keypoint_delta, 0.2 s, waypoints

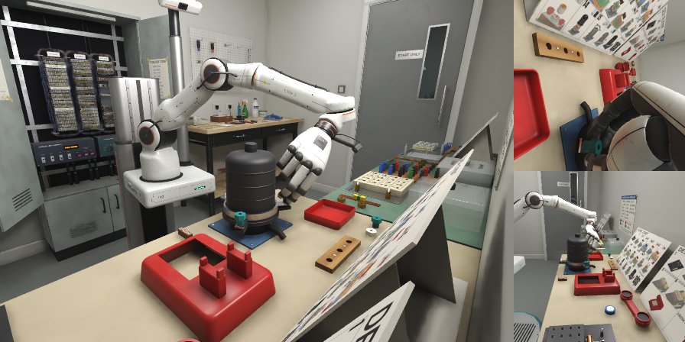R 89 273 702, -56 82 13, -21 0 -98, 20, tips 21 46 176, 34 88 178, 9 87 178, -14 57 93, -30 56 84. Base. Camera 361, 0 29 96, 100 -1 0

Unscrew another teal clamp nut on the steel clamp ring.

R501500516487499454504498484t501513496i499494498m499492497r500500496l501500497 B500500500
